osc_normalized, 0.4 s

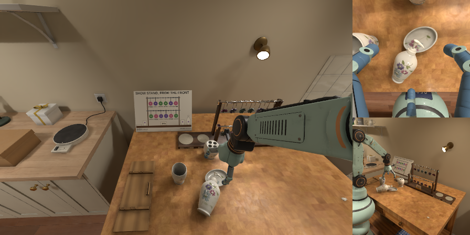R 360 4 188, 17 6 -98, -56 -82 -15, 120, tips 0 -68 147, 59 34 147, -59 34 147. Base. Camera 55 207 684, 79 -3 -61, -4 -100 0

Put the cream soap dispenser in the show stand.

[-0.337, 0.181, -0.365, 0.016, 0.301, 0.127, -0.69, 0.000, 0.000, 0.000, 0.000, 0.000, 0.000, 0.000, 0.000, 0.000, 0.000, 0.000, 0.000]
